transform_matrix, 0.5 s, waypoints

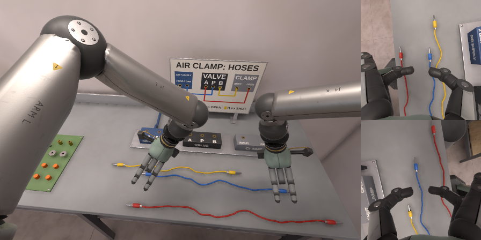R 477 -319 151, -11 -39 -91, -99 11 8, 29, tips 0 -24 129, 23 103 129, 0 22 131, -23 103 129. L 473 151 157, -6 48 -88, 98 -16 -15, 27, tips 0 24 129, 23 -100 132, 0 -21 130, -23 -100 132. Base. Camera 137 6 742, 70 7 -71, 10 -100 0
right matrix: -0.073 -0.991 -0.115 0.477 -0.912 0.113 -0.395 -0.319 0.404 0.076 -0.912 0.151; gripper: 0.029; thumb: 0.000 -0.024 0.129; index: 0.023 0.103 0.129; middle: 0.000 0.022 0.131; ring: -0.023 0.103 0.129
left matrix: 0.209 0.976 -0.059 0.473 0.864 -0.157 0.478 0.151 0.457 -0.151 -0.876 0.157; gripper: 0.027; thumb: 0.000 0.024 0.129; index: 0.023 -0.100 0.132; middle: 0.000 -0.021 0.130; ring: -0.023 -0.100 0.132
base: 0.000 0.000 0.000

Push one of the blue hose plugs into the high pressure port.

right matrix: 0.022 -0.993 -0.118 0.478 -0.869 0.040 -0.494 -0.335 0.495 0.113 -0.862 0.105; gripper: 0.028; middle: 0.000 0.023 0.131
left matrix: 0.102 0.991 -0.092 0.489 0.863 -0.042 0.504 0.156 0.495 -0.130 -0.859 0.100; gripper: 0.029; thumb: 0.000 0.024 0.128; index: 0.023 -0.103 0.128; middle: 0.000 -0.023 0.130; ring: -0.023 -0.103 0.128
